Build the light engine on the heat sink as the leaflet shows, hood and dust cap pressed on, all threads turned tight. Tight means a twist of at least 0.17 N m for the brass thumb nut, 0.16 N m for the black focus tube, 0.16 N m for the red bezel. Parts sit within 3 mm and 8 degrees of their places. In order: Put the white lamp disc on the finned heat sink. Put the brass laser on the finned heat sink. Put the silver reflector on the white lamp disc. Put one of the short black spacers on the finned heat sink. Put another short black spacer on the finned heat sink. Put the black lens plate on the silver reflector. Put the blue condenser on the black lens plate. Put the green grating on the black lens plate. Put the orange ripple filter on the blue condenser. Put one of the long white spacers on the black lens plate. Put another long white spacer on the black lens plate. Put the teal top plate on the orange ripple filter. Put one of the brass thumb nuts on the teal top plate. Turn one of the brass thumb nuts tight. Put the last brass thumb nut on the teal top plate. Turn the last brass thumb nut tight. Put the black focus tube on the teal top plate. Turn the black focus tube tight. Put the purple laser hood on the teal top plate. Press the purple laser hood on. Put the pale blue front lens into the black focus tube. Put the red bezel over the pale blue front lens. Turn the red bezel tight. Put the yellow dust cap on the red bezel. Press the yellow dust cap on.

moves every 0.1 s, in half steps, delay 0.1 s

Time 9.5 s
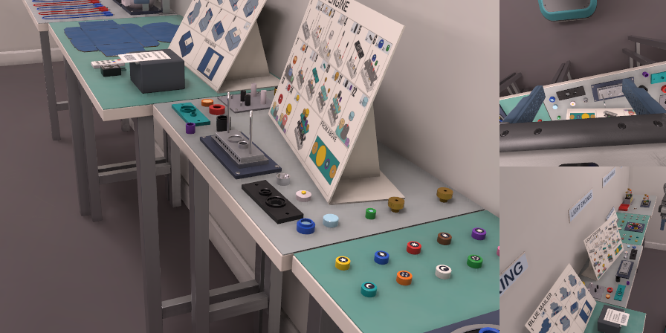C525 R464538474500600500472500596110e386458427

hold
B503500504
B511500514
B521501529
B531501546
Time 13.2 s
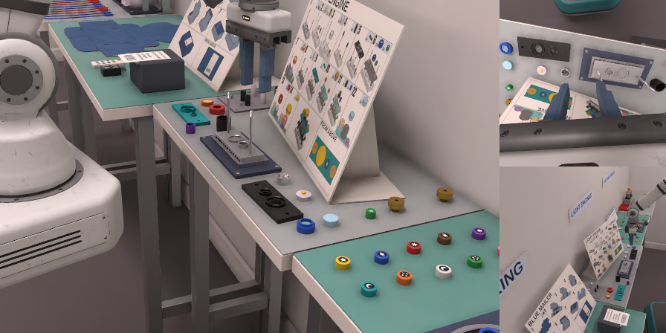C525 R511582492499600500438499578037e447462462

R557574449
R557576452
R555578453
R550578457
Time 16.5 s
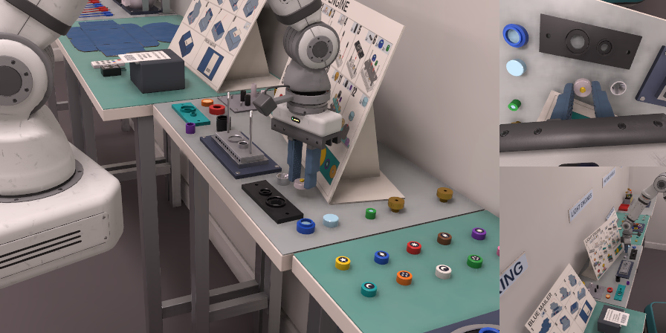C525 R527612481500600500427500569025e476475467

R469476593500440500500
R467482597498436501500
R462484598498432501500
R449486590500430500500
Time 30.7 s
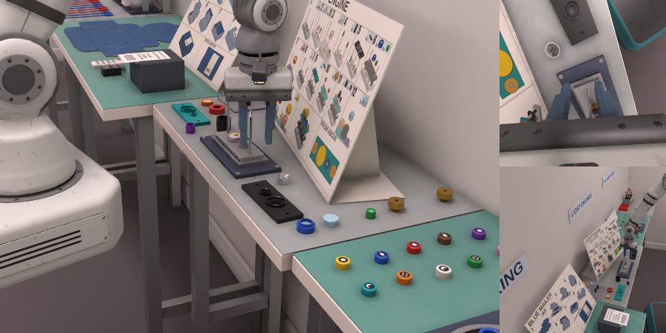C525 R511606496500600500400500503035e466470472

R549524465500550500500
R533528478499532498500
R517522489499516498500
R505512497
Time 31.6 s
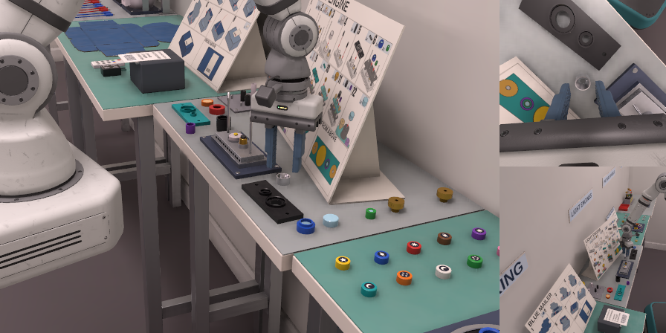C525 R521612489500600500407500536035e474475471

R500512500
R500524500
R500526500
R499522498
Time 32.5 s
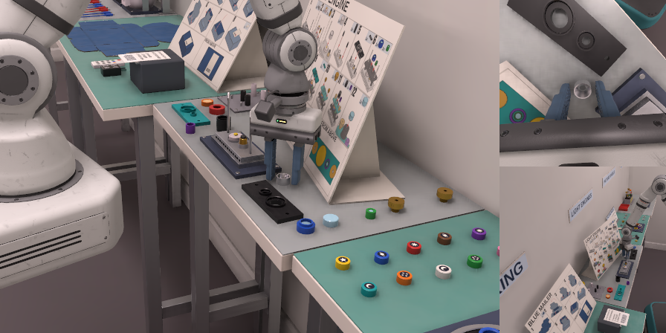C525 R521618489500600500407500536035e478478473

hold
R500500500
R500500500500500500497
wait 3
R499484506500498500500
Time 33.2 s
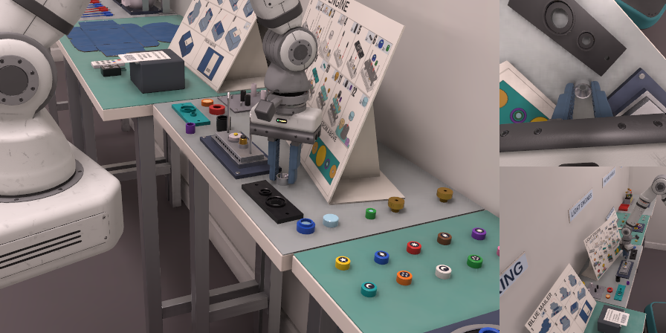C525 R521618489500600500407500536023e478478473

R500468514500492500500
R497458536500480500500
R493456558500470500500
R486458577500460500500
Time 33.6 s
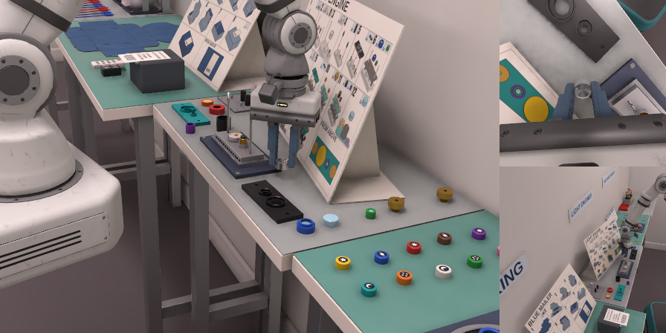C525 R520610497500600500403500523023e472474474

R478464585498454501500
R463472581500450500500
R445480568500450500500
R433488555500452500500
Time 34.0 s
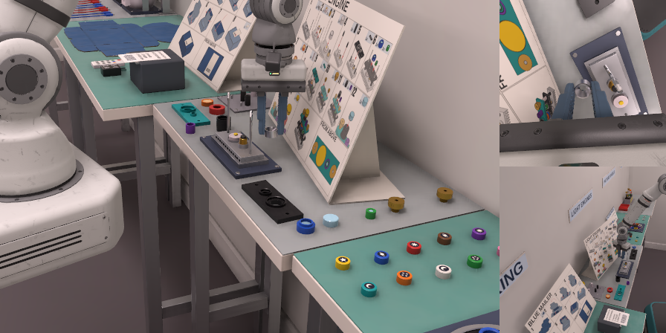C525 R512604514500600499401500487023e464472480

R431498544503454501500
R442512529503464501500
R461518517501478502500
R481518508501490502500
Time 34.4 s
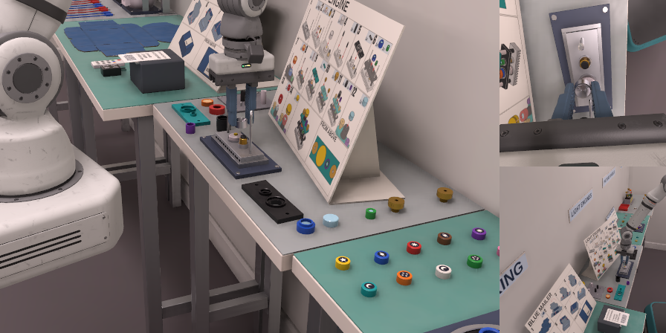C525 R500605521500600500408500461023e459471484

R494512502
R500506500
hold
hold
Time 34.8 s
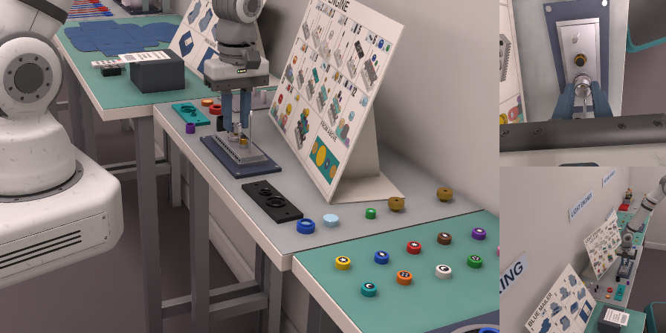C525 R499607521500600500408500460023e460472485

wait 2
R500502500
R500506500
R500510500
R499510498
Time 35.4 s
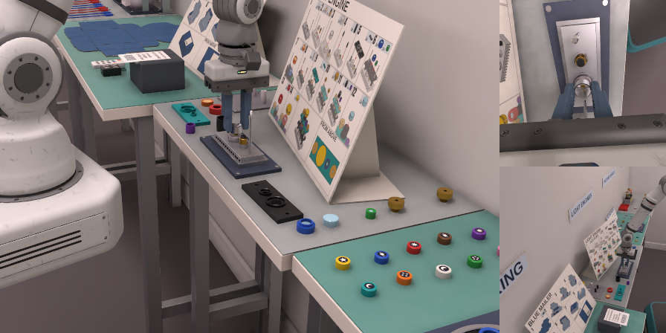C525 R499608521500600500408500460023e460472485

R499508498
R500506500
R500504500
R500500500
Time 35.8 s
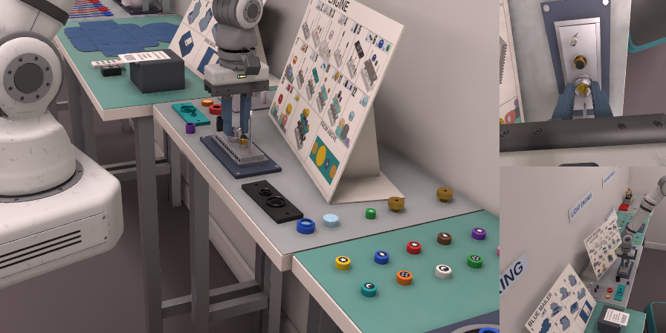C525 R499609521500600500408500460023e461473486

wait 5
R500500500500500500509
hold
hold
hold
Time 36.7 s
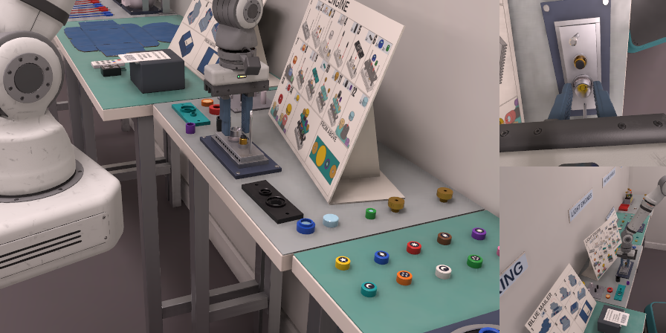C525 R499609521500600500408500460032e461473486

hold
hold
R501478502
R501452504
R500424514499498498500
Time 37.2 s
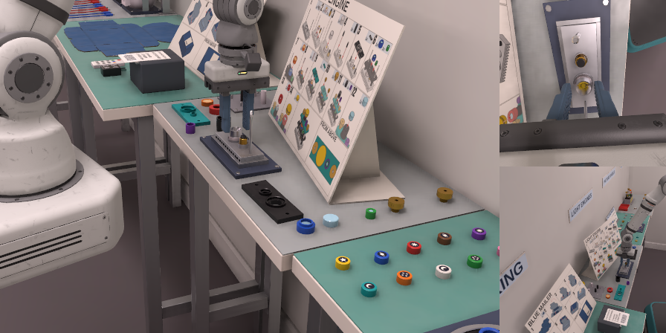C525 R500604522500600500408500460032e458471483

R501412526497496499492
R502424542
R502448557
R503478580
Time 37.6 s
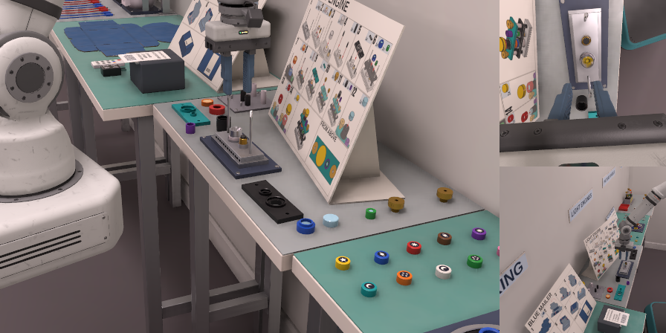C525 R500589530500600499409500458024e452467481

R504500596
R504516606
R504522606
R504528606503502501500
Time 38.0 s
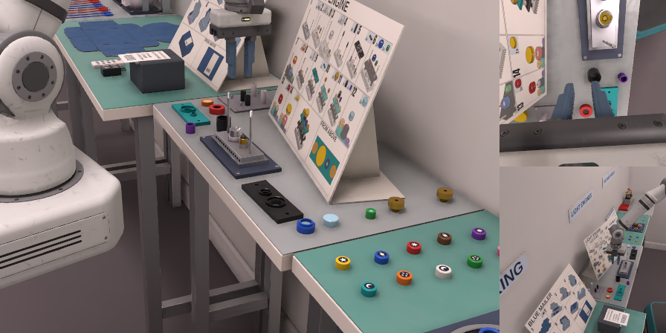C525 R501591552500600498409499458024e456475494

R504530606
R502532607
R501532605
R503536601
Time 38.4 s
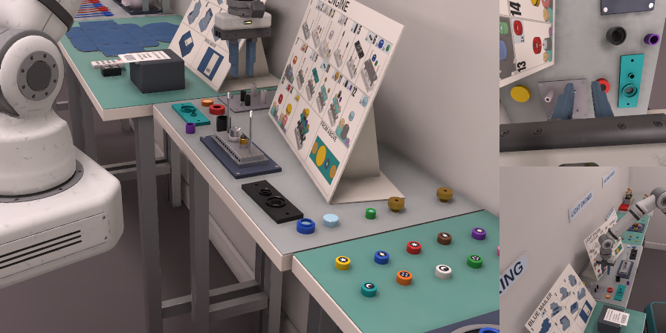C525 R501598575500600499409499459024e460487510

R503540597
R504542577502502499500
R501540552
R502528525
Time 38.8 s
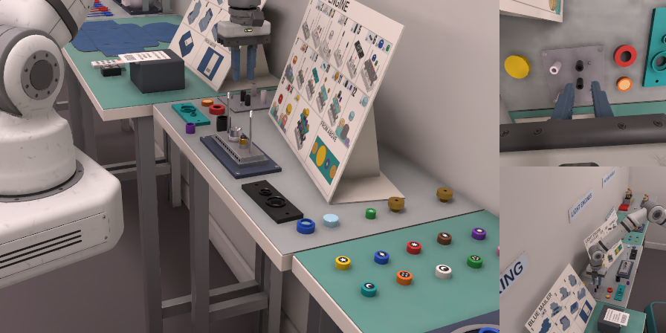C525 R502607592500600499408500460024e462501522

R501514509
R500504500
R499500498
hold
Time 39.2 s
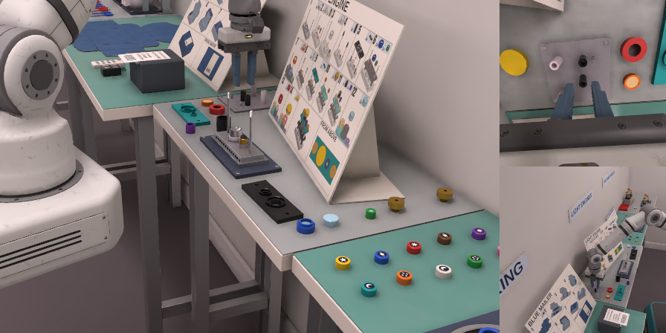C525 R502609593500600500408500460024e463502523

hold
R500514500
R500528500
R500532500
R500526500
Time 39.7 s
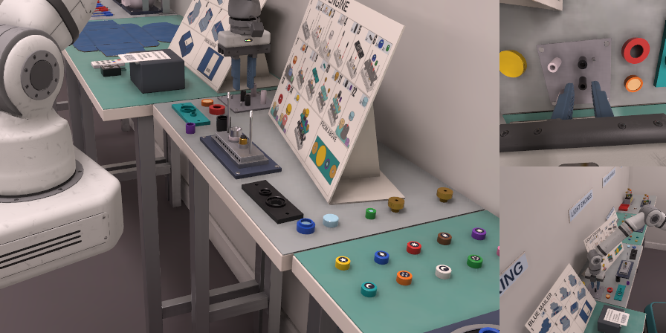C525 R502613593500600500408500460024e463504524

R499514498
hold
R500500500
R500500500500500500486
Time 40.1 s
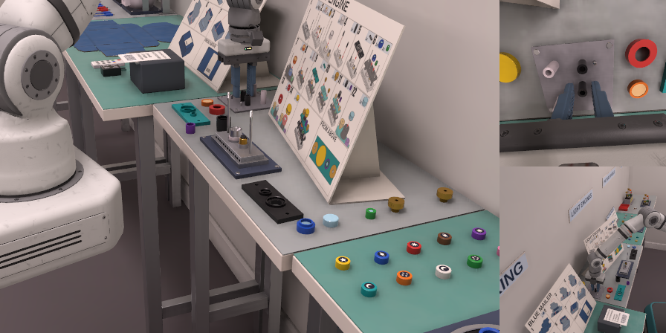C525 R502615593500600500408500460024e464505525

hold
hold
hold
hold
hold
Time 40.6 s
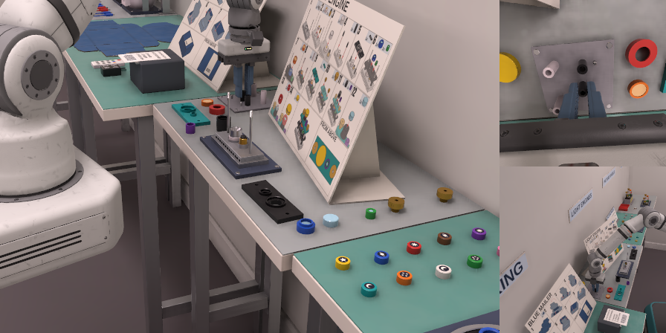C525 R502615593500600499408500460012e464505525

R500498500500500500497
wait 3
R500480500
R499460496
R497450481
R496452462
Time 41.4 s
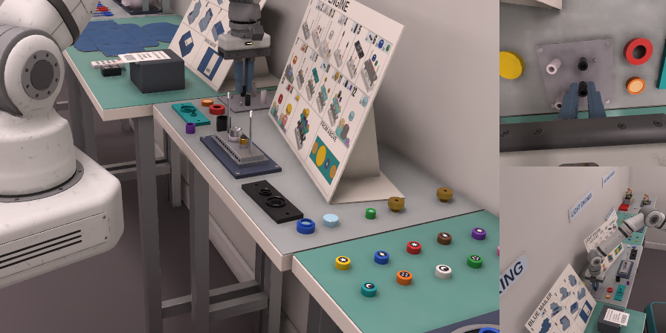C525 R502610592500600500408500460012e462501522

R495450436
R491452412
R489456401
R489460401
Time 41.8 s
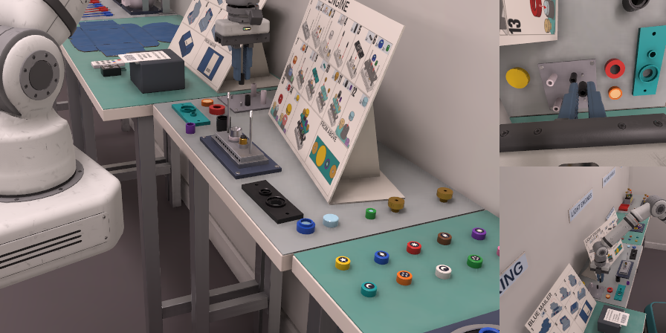C525 R501599577500600500408500460012e459486509

R491462400
R490462399
R490464399
R490466399
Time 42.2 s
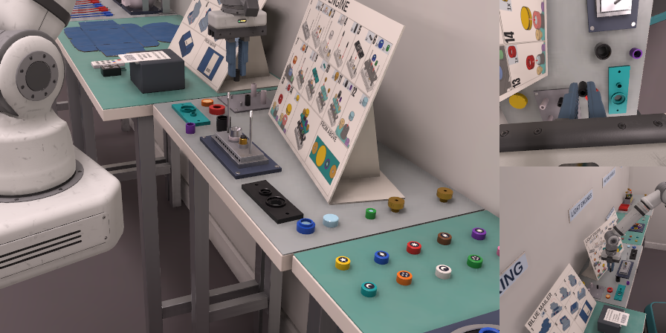C525 R498591556500600500408500460012e454473493

R491470400
R491476405
R493492425
R495508450
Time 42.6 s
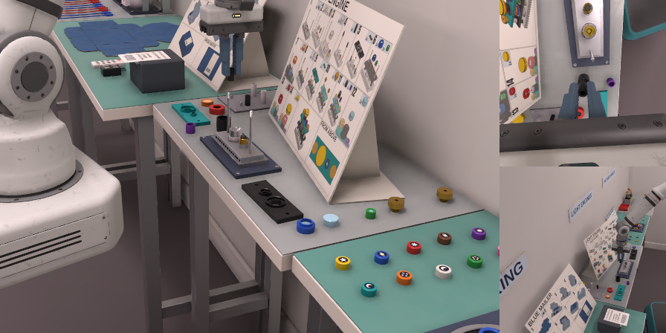C525 R496585535500600500408500460012e449466479

R498512475
R500510493
hold
hold
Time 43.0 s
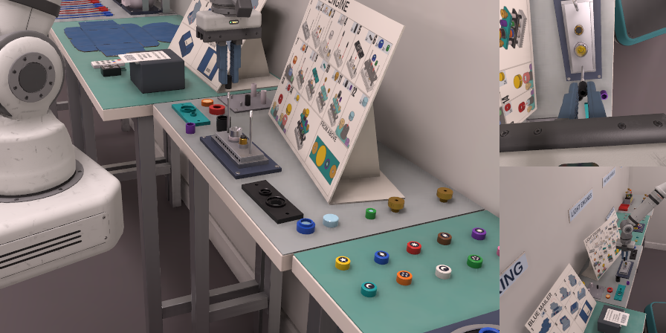C525 R495588530500600500408500460012e449466479

R500500500
hold
hold
R500504500
R500508500
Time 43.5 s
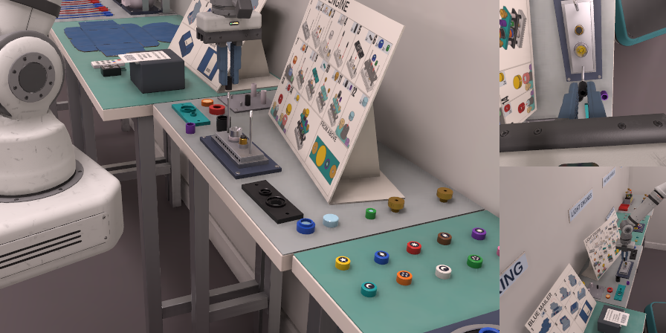C525 R495588530500600500408500460012e449466479

R500510500501500502500
R499510498
R499510498500500500500
R500510500
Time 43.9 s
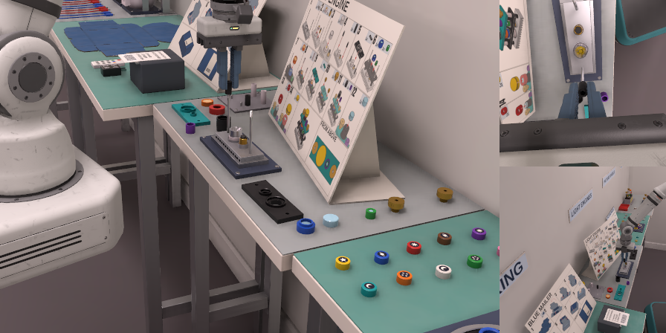C525 R495590530499600500408499460012e450467480

R501510502
R500510500
R499510498
hold
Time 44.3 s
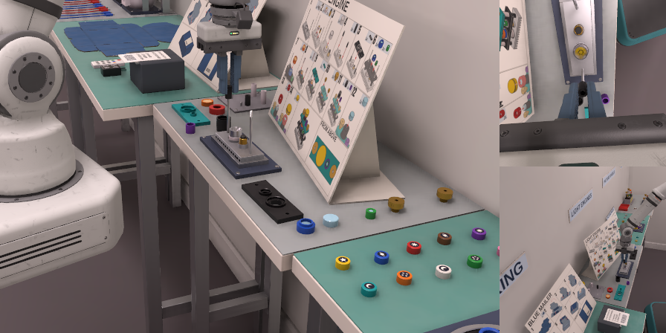C525 R495593530500600500408500460012e451467481

hold
hold
R501516502
R501536502
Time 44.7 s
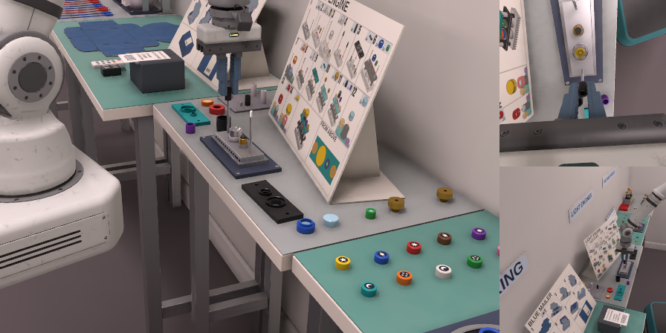C525 R495594530500600500408500460012e452468482

R500552500
R499558498
R500554500
R501544502
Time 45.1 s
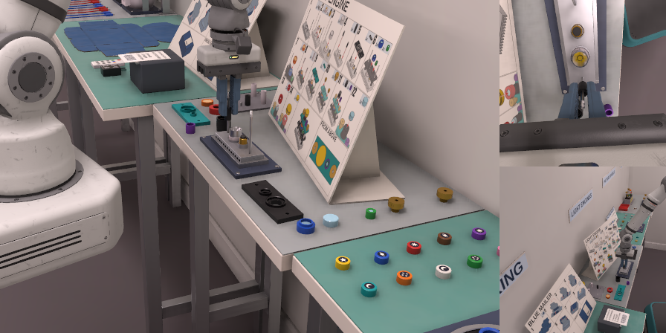C525 R495606530499600500408499460012e457472488

R500528500
R499514498
hold
hold
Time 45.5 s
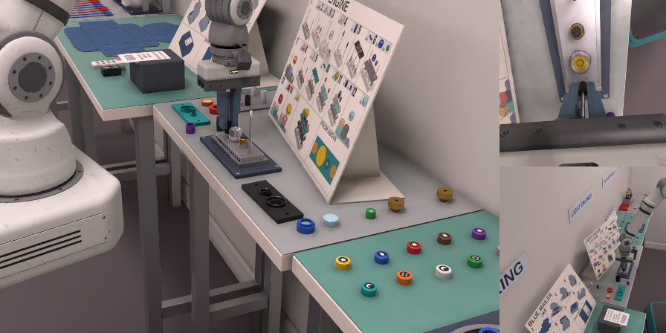C525 R495610530500600500408500460012e459474491

R500500500500500500509
hold
hold
hold
hold
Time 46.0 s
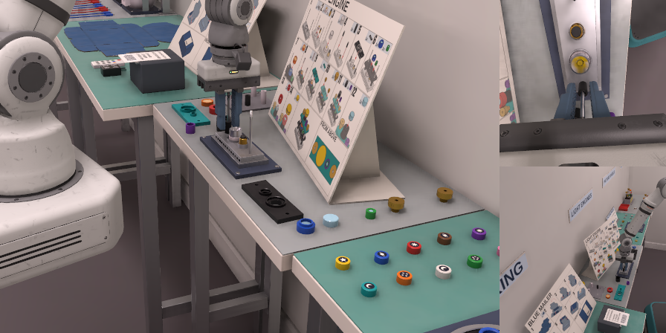C525 R495610530500600500408500460021e459474491

hold
R499484503
R497470509
R494468531
R495476557501502502503
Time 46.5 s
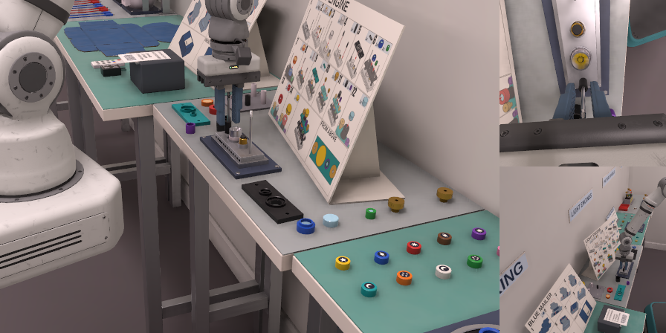C525 R495606531500600500408500460021e457473490

R501486581
R512492593502500499500
R519494600
R520498602
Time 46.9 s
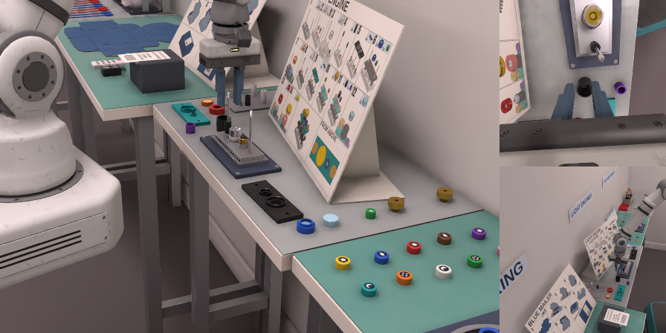C525 R496603549500600500408500460024e458478498

R522500601
R524502600500498500500
R523504598
R522510594
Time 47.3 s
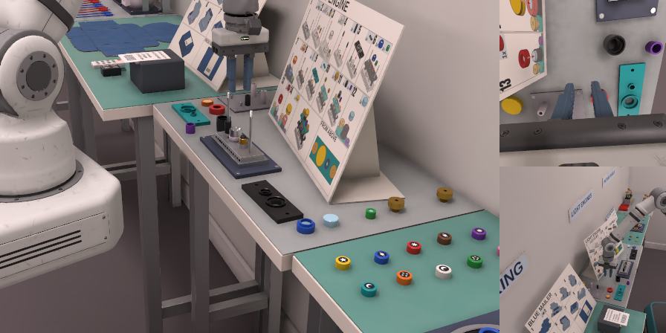C525 R502603571500600500409500459024e461489511

R518520573
R511526548
R506520523
R502512506
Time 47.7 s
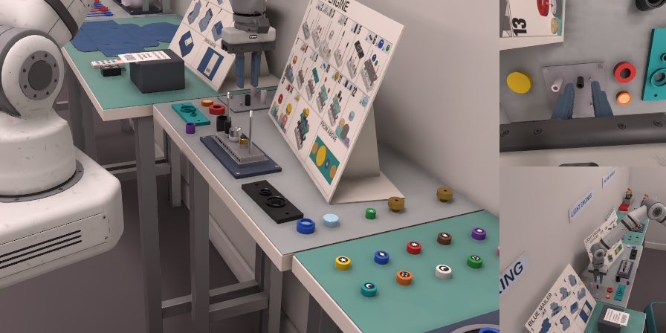C525 R505608585500600500409499459024e464498519

R500504500
hold
hold
R500514500
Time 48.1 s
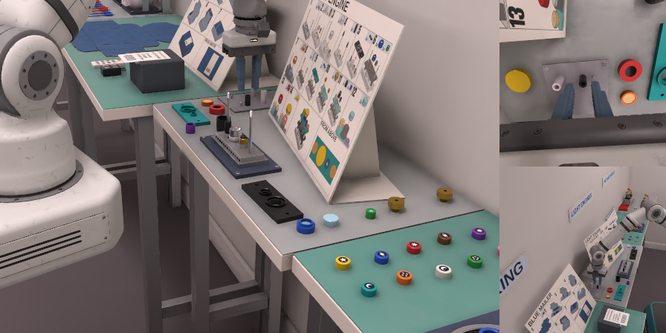C525 R505609585500600500409500460024e464498519

R500528500
R500532500
R500524500
R499514498
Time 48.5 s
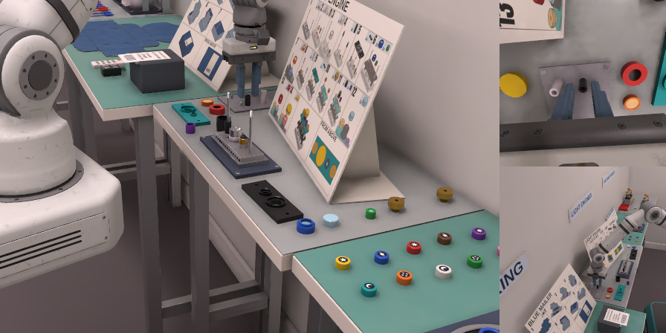C525 R505614586500600500409500460024e465501521

hold
hold
R500498500500500500486
hold
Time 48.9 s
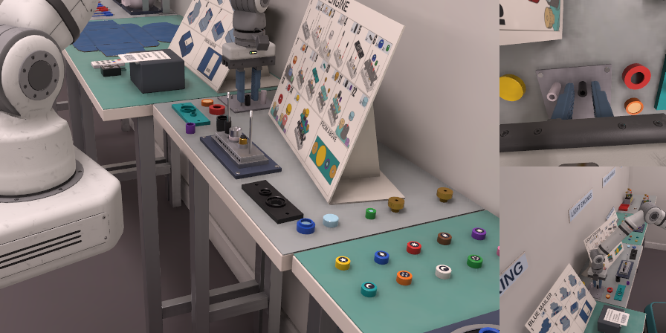C525 R505615585500600500409500460024e465501521

hold
hold
hold
hold
R500478500500500500497
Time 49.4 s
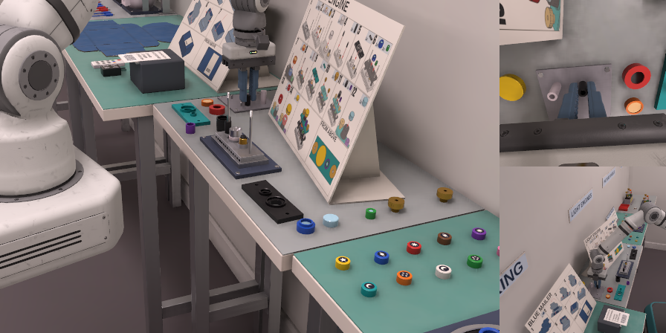C525 R505615585500600500409500460012e465501521

R499458496
R500448478
R501452456
R503456426
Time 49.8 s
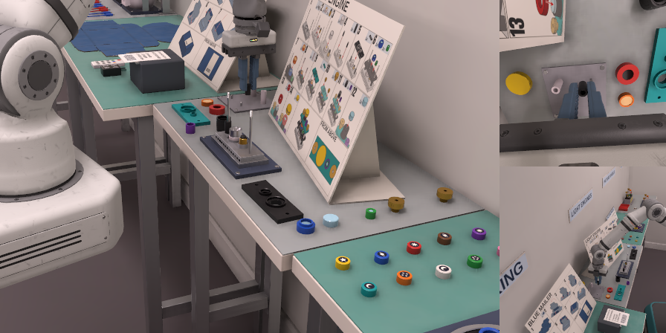C525 R505606581500600500409500460012e463494515

R501458405
R502462395
R502466392
R502468392
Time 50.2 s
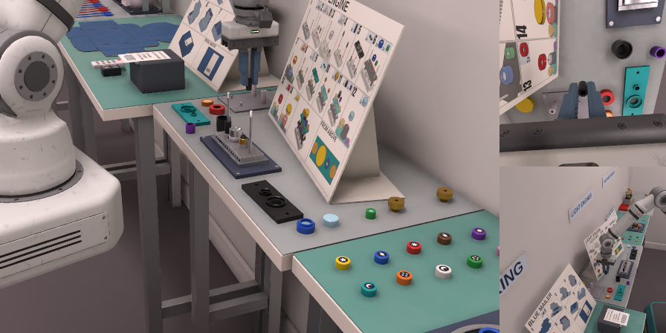C525 R505597559500600501409500460012e461480500

R502468392
R502468392
R503470394497500499500
R502470392
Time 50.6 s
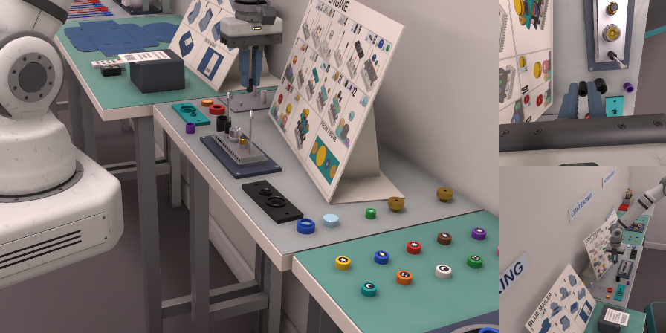C525 R506591536500600501409500460012e456470485

R502472392
R503474394
R504482398
R503496418
